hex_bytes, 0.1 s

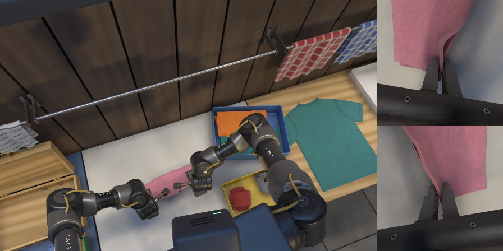R 22 1259 293, -14 97 22, -39 -26 89, 8. L -162 1259 210, -6 97 25, 38 25 -89, 8. Camera 1284, 0 91 42, 100 0 0

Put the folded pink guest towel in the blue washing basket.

7FF8257997F381E807F108057DC7A1819812803F0D
